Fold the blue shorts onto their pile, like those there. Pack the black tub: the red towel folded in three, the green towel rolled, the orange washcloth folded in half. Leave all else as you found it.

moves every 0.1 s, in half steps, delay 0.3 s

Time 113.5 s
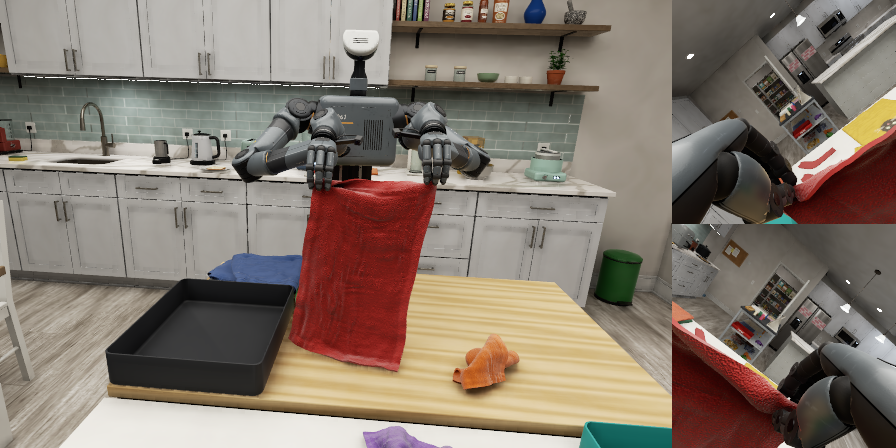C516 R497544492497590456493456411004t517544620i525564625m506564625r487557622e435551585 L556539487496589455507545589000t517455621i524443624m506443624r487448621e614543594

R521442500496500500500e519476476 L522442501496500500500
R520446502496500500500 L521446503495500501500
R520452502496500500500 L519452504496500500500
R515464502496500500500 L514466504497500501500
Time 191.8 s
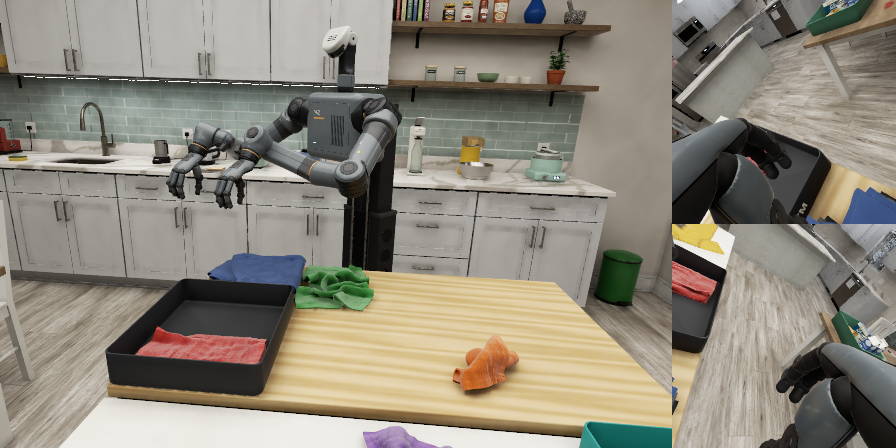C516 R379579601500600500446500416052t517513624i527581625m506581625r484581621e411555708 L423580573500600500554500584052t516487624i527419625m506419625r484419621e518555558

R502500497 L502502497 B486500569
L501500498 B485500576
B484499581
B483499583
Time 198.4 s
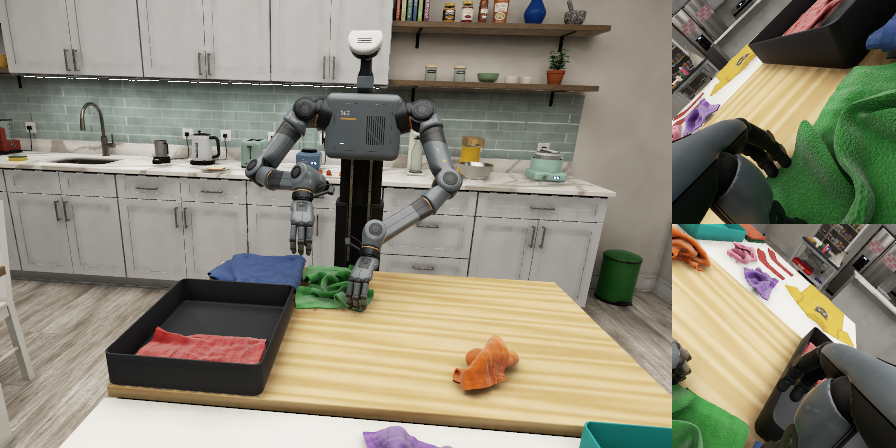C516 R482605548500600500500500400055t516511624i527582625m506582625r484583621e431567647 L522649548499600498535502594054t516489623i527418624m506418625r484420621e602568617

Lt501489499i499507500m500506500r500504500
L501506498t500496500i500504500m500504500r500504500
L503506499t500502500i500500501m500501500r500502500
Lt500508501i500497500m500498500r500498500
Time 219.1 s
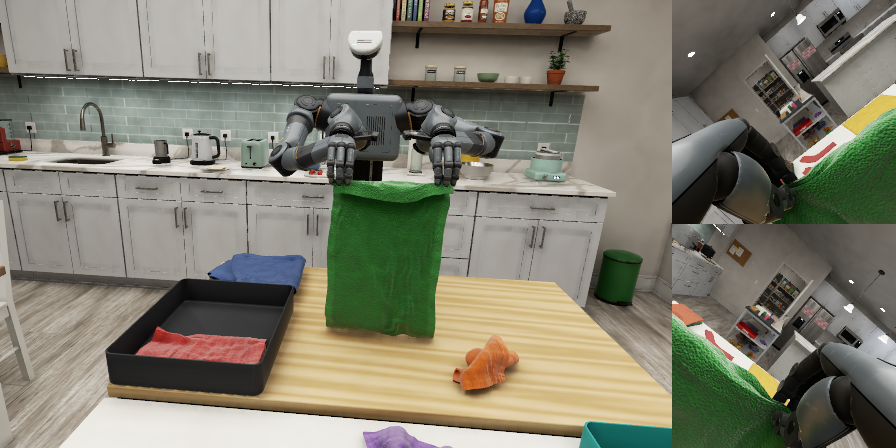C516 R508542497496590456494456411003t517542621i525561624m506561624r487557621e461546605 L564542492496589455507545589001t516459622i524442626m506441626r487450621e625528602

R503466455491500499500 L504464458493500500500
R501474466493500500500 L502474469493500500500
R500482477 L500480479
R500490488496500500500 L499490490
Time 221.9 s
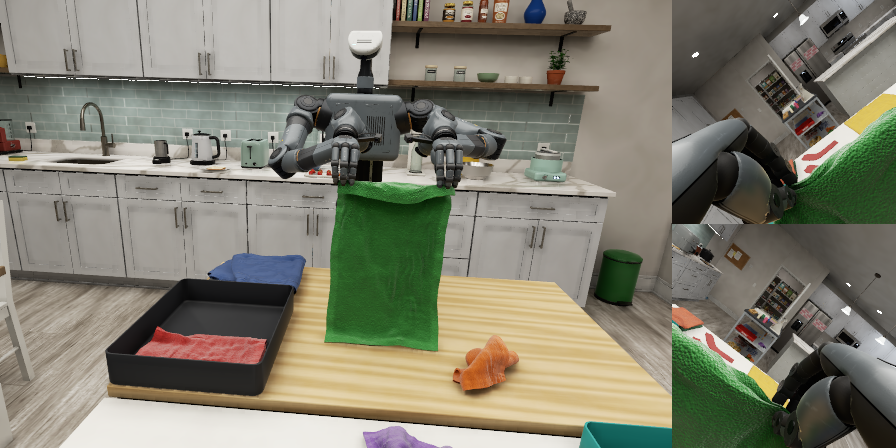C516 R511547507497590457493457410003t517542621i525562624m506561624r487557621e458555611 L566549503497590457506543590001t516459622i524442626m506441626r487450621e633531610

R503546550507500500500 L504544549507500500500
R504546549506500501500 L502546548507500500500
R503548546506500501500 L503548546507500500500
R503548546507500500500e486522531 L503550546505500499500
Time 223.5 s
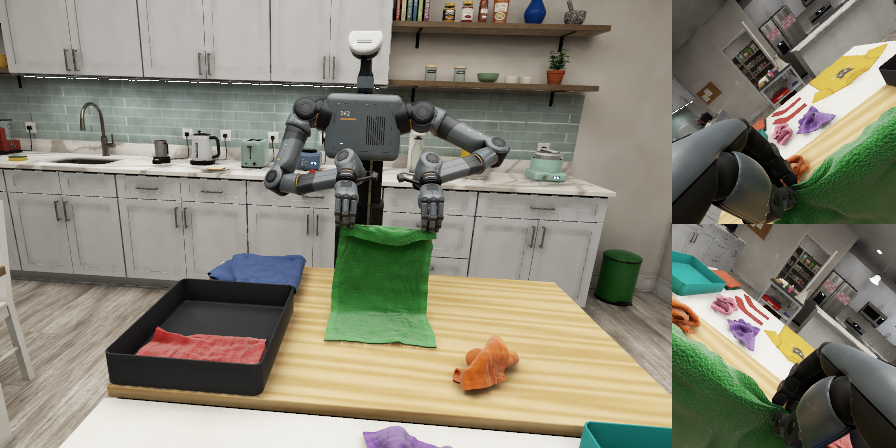C516 R514588548498597475493475403003t517541621i525561624m506561624r487557621e450575642 L569589544498597475506525597000t516459622i524443625m506441626r487450621e645540634

R503546546507500500500e491508534 L502548548507500500500
R502546548507500500500e493508535 L502548548507500500500
R502546548507500500500e493508535 L503548546507500500500
R502548548507500500500e493506535 L503548546507500500500
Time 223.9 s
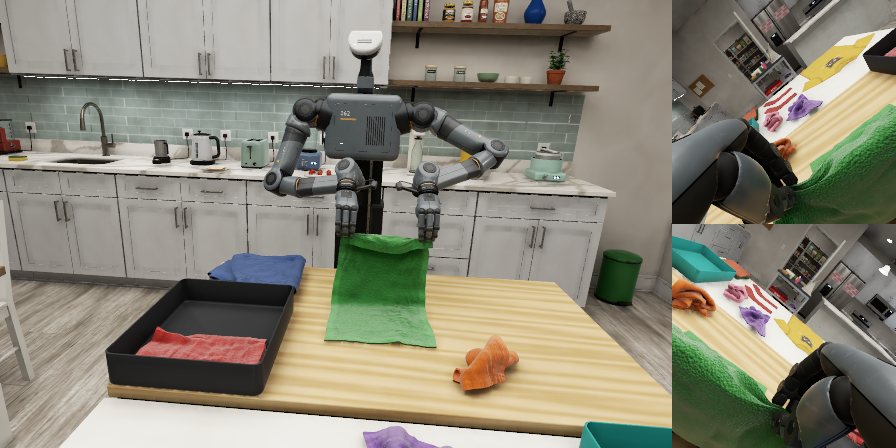C516 R515599559498598480493480402003t517541621i525561624m506561624r487557621e448578649 L570600554498598480507520598000t516459622i524443625m506441626r487450621e646542640

R504548549507500500500e494504534 L505546547507500500500
R504546549507500500500 L504546549507500500500
R504546549507500500500 L502546548507500500500
R502546548509500501500 L502548548507500500500
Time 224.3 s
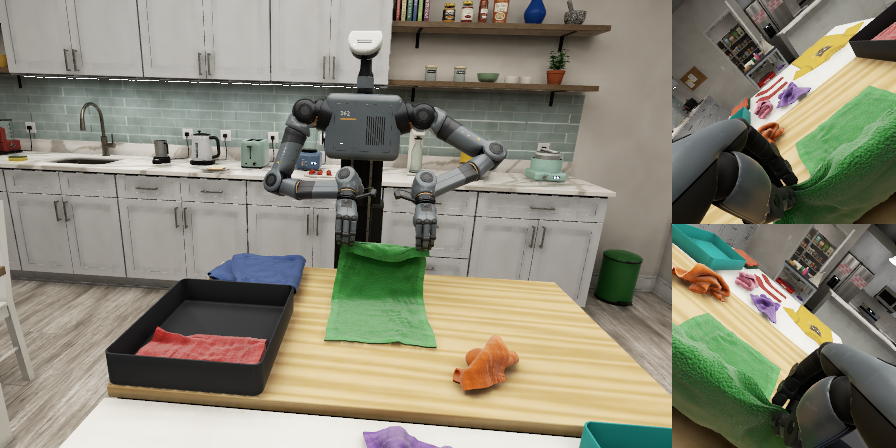C516 R515609569499599485493485401003t517541621i525561624m506560624r487557621e446579657 L570610565499599485506515599000t516459622i524443625m506441626r487450621e647544645

R503546550510500499500r500499500 L504546549507500500500
R503544550508500498500 L504546549510502499500
R503544550507500500500 L502546548510502499500e501504514
R504544549509500501500 L502544548507500500500e498506515
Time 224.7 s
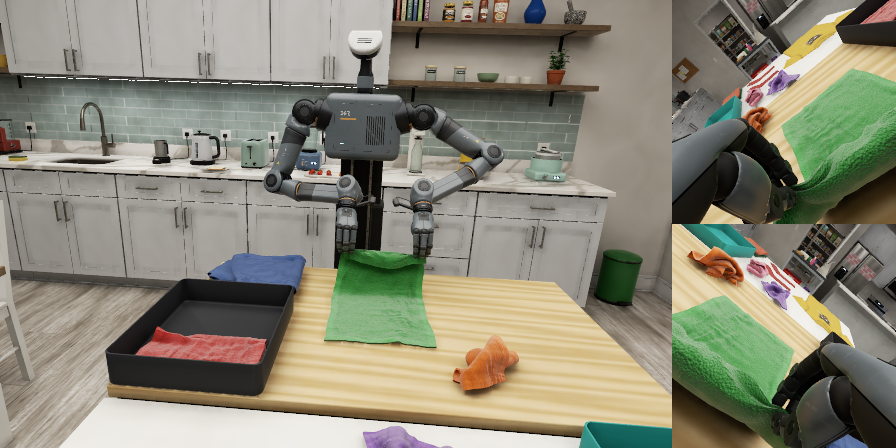C516 R516619580499600491493490401003t517541621i525561624m506560624r487557621e446580664 L571620575499599490506510599000t516459622i524443625m506441626r487450621e647547651

R503540543509500501500 L503540543507498500500
R503534539507500500500 L503534539507500500500
R502526529505500499500e496498511 L502526529507500500500
R501516519t502511496e495498504 L501518522
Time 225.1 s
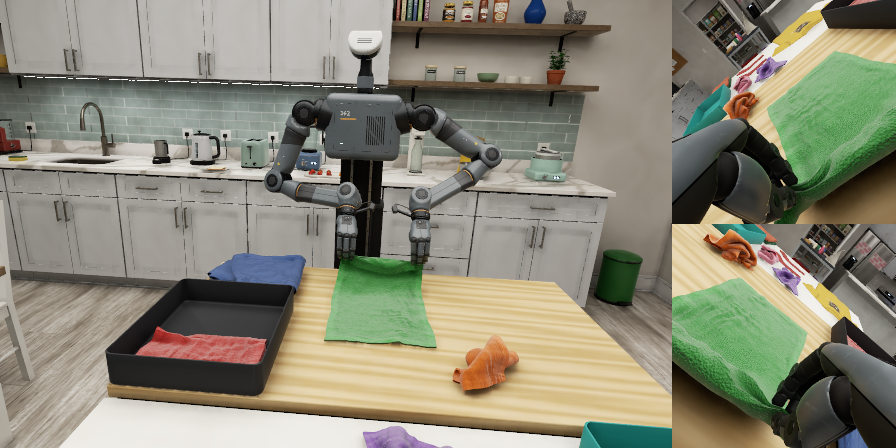C516 R517628590499600497493497400003t517541621i525560624m506560624r487556621e445580671 L572630586500600496507504600000t516459622i524443625m506441626r487450621e646548654

R501508510503500499500 L501510510
R500504504
hold
hold
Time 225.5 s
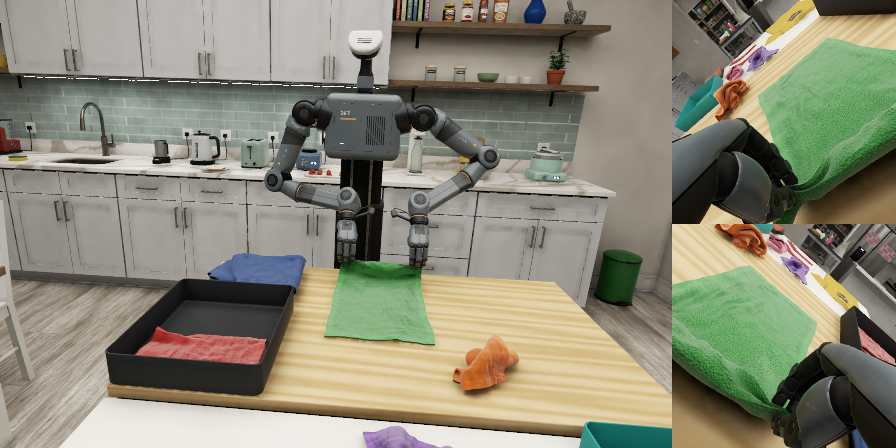C516 R517633596500600500493500400003t517541621i525560624m506560623r487556621e445580673 L572635592500600500507500600000t516459622i524443625m506441626r487450621e646549656

hold
R500508504504500500500 L501508505504500500500
R501518510507500500500 L503518511507502500500
R501526514512500500500 L504526514513502498500
R501528514514500499500 L505528515515500497500
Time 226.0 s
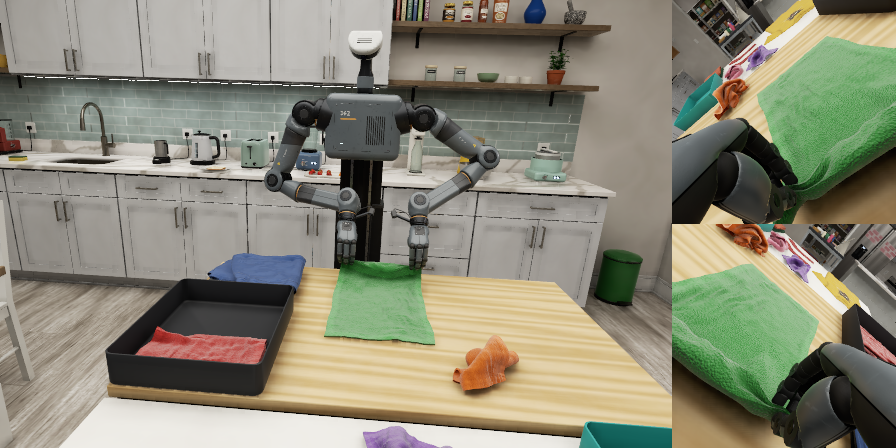C516 R517634597500600501493501400003t517541621i525560624m506560623r487556621e445580673 L572635592500600501507499600000t516459622i524443625m506441626r487450621e646549656

R500522507517500498500 L504522509517500498500
R499516502520500498500 L502516504520500498500
R499512495522500499500 L500512496523500497500
R499508490523500500500 L501508491524500498500
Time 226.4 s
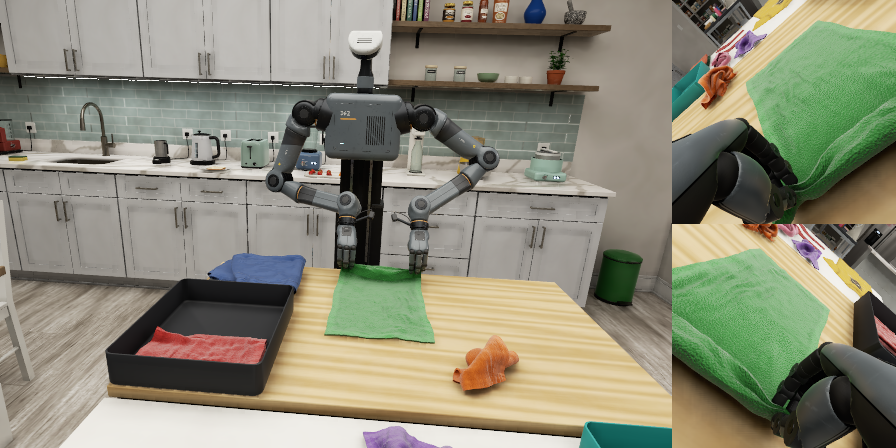C516 R518640599501599511493511401004t517540622i525560624m506560623r487556621e446580672 L573641595501599511507489599000t516459622i524443625m506442626r487450621e645550655

R500506488526500499500 L501506487526500499500e495494453
R498506487527500497500 L501506487527500497500e493494449
R499504486527500497500i499492498 L502504485528500496500
R497504485529500498500 L500502484530500497500
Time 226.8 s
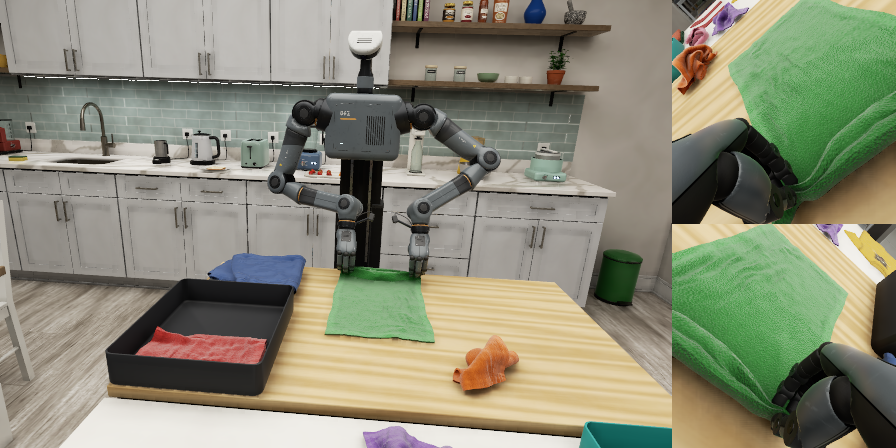C516 R518642598502596529493529404004t517540622i525560624m506560623r487556621e449581668 L573643594502596529507471596000t516459622i524444625m506442626r487450621e644550647

R498504483529500498500 L497502485529500498500
R498502483529500498500t502513495i499492497m500497499e518496457 L498504483529498498500
R497502485527500497500e518494457 L500502484527498497500
R497502485526500499500e519496460 L500500484527500497500t505470485
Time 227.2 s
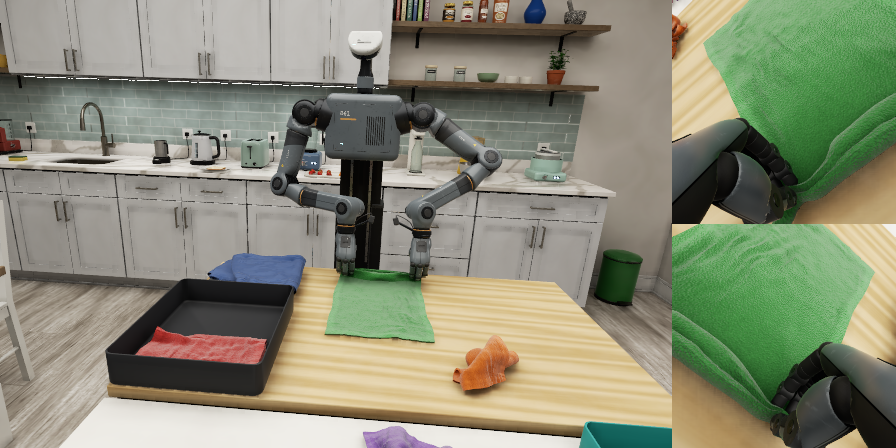C516 R517642596503589546493546411004t517539622i525559624m506559623r487556621e452582662 L573644592504589546507454589000t516459622i524444625m506442626r487450621e642550639

R497502485526502499500t502514495e523496460 L499502486527500497500
R498502483526500499500 L500502484527500497500
R498502483527500497500 L500502484526500499500
R498502483527500497500r500499500e515486451 L498500483526500499500
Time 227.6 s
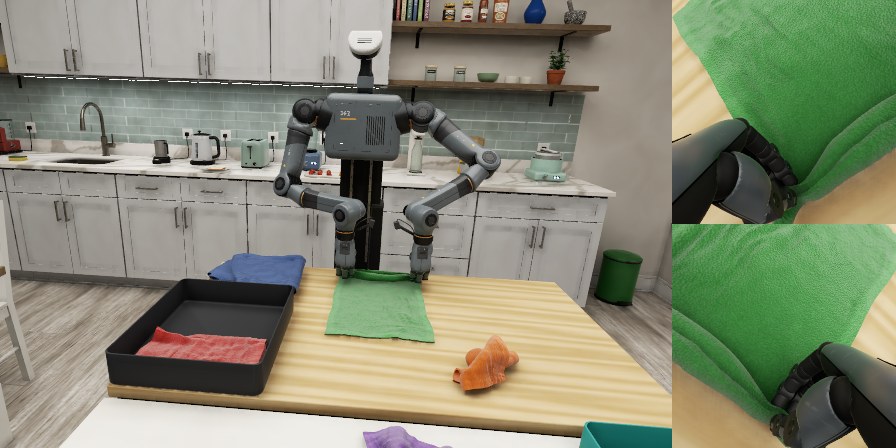C516 R517643594504578563494563422003t517539622i525558623m506559623r487556621e457581653 L573644590505578563506437577000t516459622i524444625m506443625r487450621e637550631

R498502483526500499500m500497500e507478441 L498500483527500497500
R498500483524500498500e505474440 L499500481525500496500
R497500485523500497500e506472446 L500502484523500497500
R498500487520500498500t502515494i499492498m500497499e508474451 L499500486520500498500
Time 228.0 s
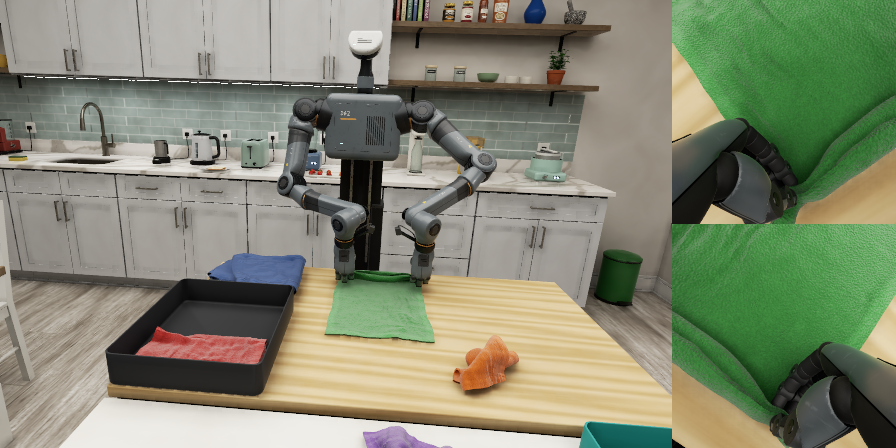C516 R517643590506562579495579439003t516538623i525558623m506558623r487555621e462578640 L572644586506561579505421561000t516459623i524444625m506443625r487450621e629553621

R499500490516500500500e507478460 L499500490514500499500
R498500492512500500500e506484474 L500498493510500499500
Rr500499500 L501500498505500499500
Rt502516494m500497499
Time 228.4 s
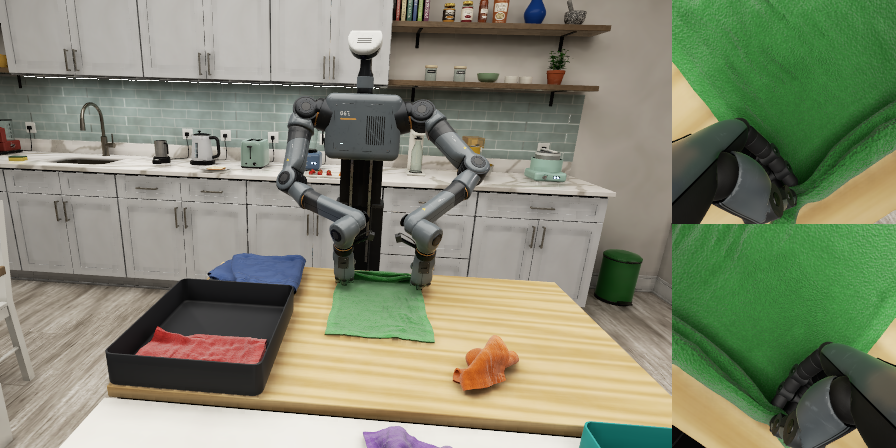C516 R517642588507549587496587451003t517538623i524558624m506558623r487555621e463572630 L572644583506549587504413549000t516459623i524444625m506443625r487450621e622554615

hold
L500498500
hold
hold
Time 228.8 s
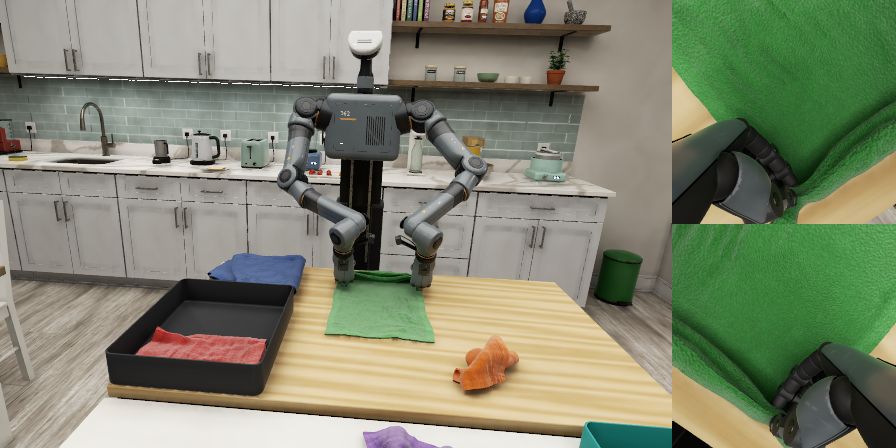C516 R517642587507547588497588453003t517538623i524558624m506558623r487554621e464571628 L572643583507547588503412547000t516459623i524444625m506443625r487450621e621555614

R500498496t502515494 L501500494t505473487i498519492m500510495
R499496490t502514495e496490486 L502498489t503485494i499511496m500506497r500497500
R498496487499500502500t502510497i500495499m500498500r500501500e496488484 L500496488t501502500i500499499m500499499r499490500
R497496489t501501499i500501500m500502500r500505500e499492490 L500496488499500502500t501504501i500498500m500499500r499493500
R501494491496500500500t500493501i500505501m500505501r499509500 L501494491497500501500t501511501i501492500m500493500r499490500
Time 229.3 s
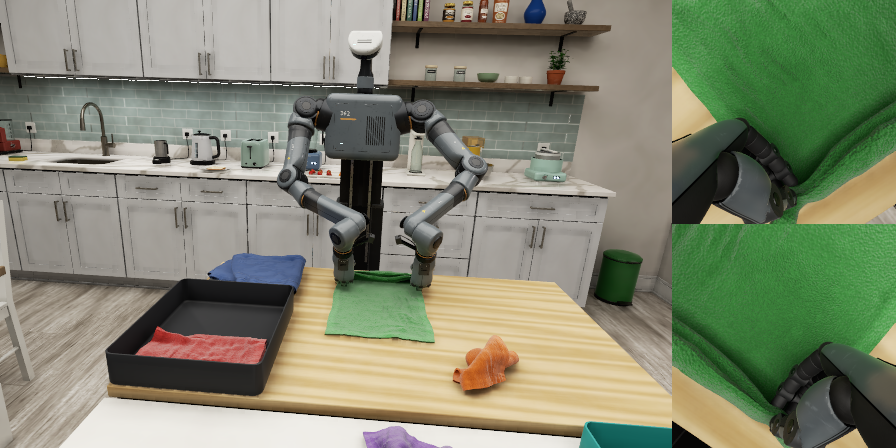C516 R517642587507547588497588453003t517538623i524558624m506558623r487554621e464571627 L572643582507547588503412547000t516459623i524444625m506443625r487450621e620555614

R501492494494500499500t500495501i500503501m500503501r499506500 L500492493495500501500t501506501i500496500m500497500r500497500
R500492496493500500500t500489501i501508501m500507501r499508500 L499492495493500500500t500509500i501493500m500494500r499493500
R500492493493500500500t500496500i500502500m500502500r500502500 L500494493493500500500t500501500i500499500m500499500r500498500
R498490487491500499500t500494500i501505500m500506500r499506500 L500492488493500500500t500505500i501495500m500494500r499493500
